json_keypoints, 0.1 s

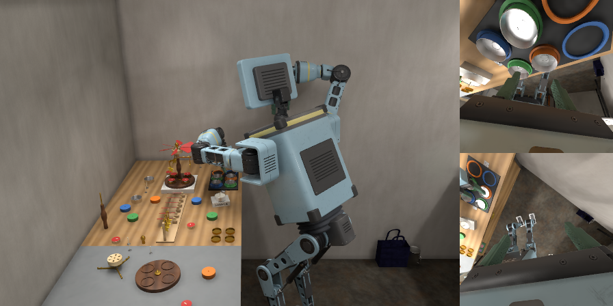R 342 -265 1187, 0 0 -100, 0 -100 0, 110. L 471 18 880, -50 1 -87, -1 -100 -1, 64. Base. Camera -978 1347 1779, 68 -63 -38, -69 -73 -3
{"right": {"points": [341.7, -265.3, 1307.1, 341.6, -200.1, 1187.2, 341.6, -330.1, 1186.9]}, "left": {"points": [530.1, 16.9, 984.1, 470.3, -23.7, 879.6, 470.9, 60.1, 880.2]}, "base": [0.0, 0.0, 0.000]}

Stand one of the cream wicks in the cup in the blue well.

{"right": {"points": [341.6, -264.9, 1307.1, 341.5, -199.7, 1187.2, 341.5, -329.7, 1187.0]}, "left": {"points": [517.8, 51.1, 1022.9, 459.6, 24.6, 917.8, 459.5, 78.7, 918.2]}, "base": [-0.2, -0.2, 0.000]}
